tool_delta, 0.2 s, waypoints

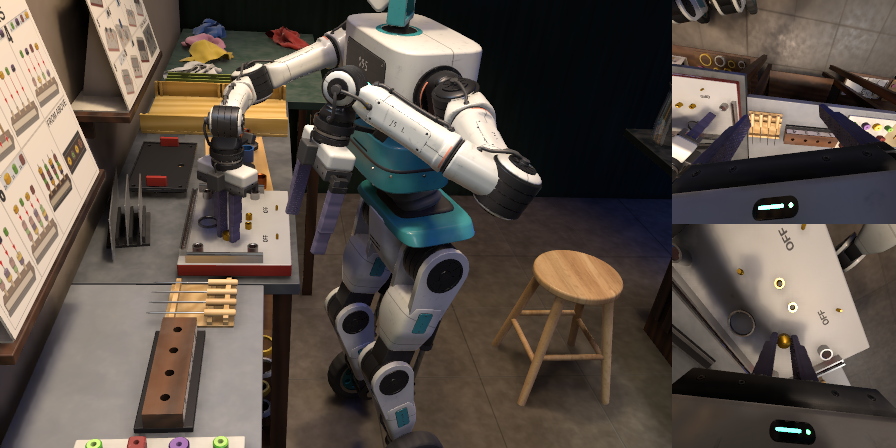R -184 757 1216, 0 100 -1, 83 0 -56, 24. L -14 593 991, -20 98 -8, 37 0 -93, 128. Base. Camera 806, 3 51 86, 100 -7 0

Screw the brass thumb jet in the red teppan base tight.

R500500501500500600476 L499499500 B500500501
